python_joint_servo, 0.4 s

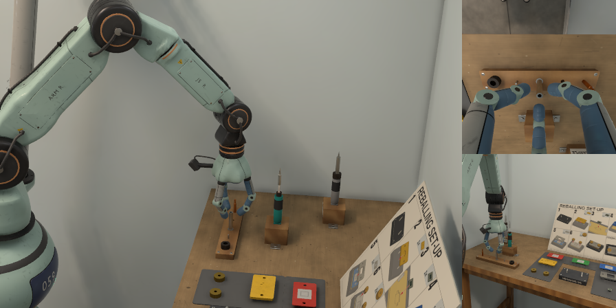R joints -26 28 101 -6 42 -32, 435 220 871, 0 0 -100, 47 88 0, 30, tips 0 -23 147, 20 11 147, -20 11 147. Torso joints 233. Base. Camera 653 -1252 1696, -14 90 -41, 99 16 2
arm.servo_j([-0.450, 0.494, 1.756, -0.110, 0.739, -0.558])
arm.gripper.move(0.030)
arm.move_thumb(0.000, -0.023, 0.147)
arm.move_index(0.020, 0.011, 0.147)
arm.move_middle(-0.020, 0.011, 0.147)
torso.move(0.233)
base.move(0.000, 0.000, 0.000)

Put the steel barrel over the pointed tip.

arm.servo_j([-0.448, 0.531, 1.762, -0.116, 0.695, -0.552])
arm.move_index(0.020, 0.012, 0.147)
